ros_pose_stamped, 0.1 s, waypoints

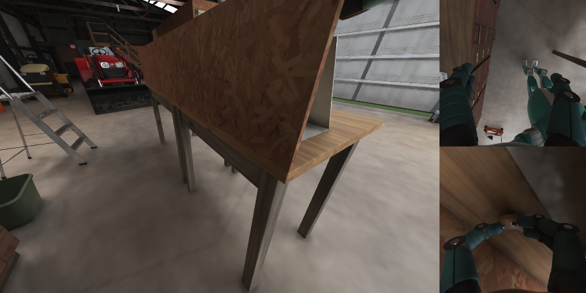R 536 -514 21, -1 -1 -100, -77 -64 1, 25, tips 0 -24 129, 12 14 128, -12 24 131. L 445 356 426, 0 0 -100, 0 -100 0, 126, tips 0 75 145, 12 -74 147, -12 -74 147. Base. Head -46 30. Camera 171 -65 212, 60 -62 -50, -72 -70 0
right_pose: {position: {x: 0.5359, y: -0.5135, z: 0.0215}, orientation: {x: 0.905, y: -0.425, z: -0.001, w: 0.005}}
right_gripper: {position: 0.0254}
right_thumb: {thumb_x: 0.0000, thumb_y: -0.0235, thumb_z: 0.1295}
right_index: {index_x: 0.0115, index_y: 0.0135, index_z: 0.1279}
right_middle: {middle_x: -0.0115, middle_y: 0.0245, middle_z: 0.1313}
left_pose: {position: {x: 0.4447, y: 0.3556, z: 0.4262}, orientation: {x: 1.000, y: 0.000, z: 0.001, w: 0.002}}
left_gripper: {position: 0.1261}
left_thumb: {thumb_x: 0.0000, thumb_y: 0.0751, thumb_z: 0.1454}
left_index: {index_x: 0.0115, index_y: -0.0741, index_z: 0.1465}
left_middle: {middle_x: -0.0115, middle_y: -0.0741, middle_z: 0.1465}
base: {forward: 0.0000, left: 0.0000, turn_left: 0.000}
head: {pan: -0.801, tilt: 0.519}

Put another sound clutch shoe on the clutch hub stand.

right_pose: {position: {x: 0.5353, y: -0.5132, z: 0.0212}, orientation: {x: 0.908, y: -0.419, z: 0.001, w: 0.002}}
right_gripper: {position: 0.0112}
right_thumb: {thumb_x: 0.0000, thumb_y: -0.0147, thumb_z: 0.1253}
right_index: {index_x: 0.0115, index_y: 0.0128, index_z: 0.1279}
right_middle: {middle_x: -0.0115, middle_y: 0.0126, middle_z: 0.1276}
left_pose: {position: {x: 0.4452, y: 0.3553, z: 0.4256}, orientation: {x: 1.000, y: 0.001, z: 0.001, w: 0.001}}
base: {forward: -0.0003, left: 0.0002, turn_left: 0.000}
head: {pan: -0.793, tilt: 0.515}
